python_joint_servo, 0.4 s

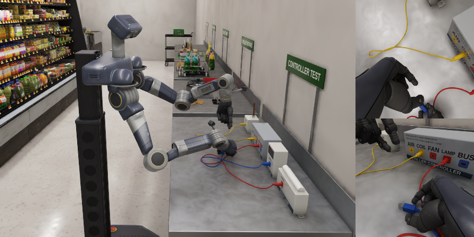R joints 32 38 -57 75 70 -54 3, 551 -7 16, -19 63 -76, 93 37 7, 13, tips 15 27 125, 15 66 126, 6 44 74, -10 40 66, -22 39 60. L joints 7 67 -41 64 36 -115 129, 593 86 126, 13 -54 -83, 8 -83 55, 11, tips 15 -28 125, 15 -65 126, 7 -44 74, -10 -41 66, -21 -39 60. Torso joints 569. Base. Camera 306 -1646 706, 1 95 -30, 100 0 1
right.servo_j([0.551, 0.656, -0.999, 1.312, 1.214, -0.943, 0.061])
right.gripper.move(0.013)
right.move_thumb(0.015, 0.027, 0.125)
right.move_index(0.015, 0.066, 0.126)
right.move_middle(0.006, 0.044, 0.074)
right.move_ring(-0.010, 0.040, 0.066)
right.move_little(-0.022, 0.039, 0.060)
left.servo_j([0.129, 1.164, -0.722, 1.110, 0.635, -2.015, 2.253])
left.gripper.move(0.011)
left.move_thumb(0.015, -0.028, 0.125)
left.move_index(0.015, -0.065, 0.126)
left.move_middle(0.007, -0.044, 0.074)
left.move_ring(-0.010, -0.041, 0.066)
left.move_little(-0.021, -0.039, 0.060)
torso.move(0.569)
base.move(0.000, 0.000, 0.000)

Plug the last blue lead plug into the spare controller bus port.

right.servo_j([0.550, 0.653, -0.999, 1.313, 1.210, -0.939, 0.063])
right.gripper.move(0.004)
right.move_thumb(0.015, 0.034, 0.125)
right.move_index(0.015, 0.061, 0.126)
right.move_middle(0.006, 0.044, 0.073)
right.move_ring(-0.010, 0.040, 0.065)
right.move_little(-0.021, 0.039, 0.060)
left.servo_j([0.129, 1.164, -0.722, 1.109, 0.635, -2.014, 2.252])
left.gripper.move(0.012)
left.move_middle(0.006, -0.044, 0.074)
left.move_ring(-0.010, -0.041, 0.067)
